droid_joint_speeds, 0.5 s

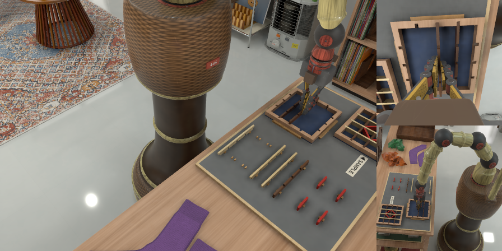R joints -20 40 31 98 -1 11 107, 496 171 54, 0 -1 -100, -100 -8 0, 5. Torso joints 394. Base. Camera 918 -680 843, -55 44 -71, 63 78 0

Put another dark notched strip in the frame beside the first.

[0.00, 0.02, 0.00, -0.02, 0.00, 0.00, 0.00, 1.00, 0.000, 0.000, 0.000, 0.000]
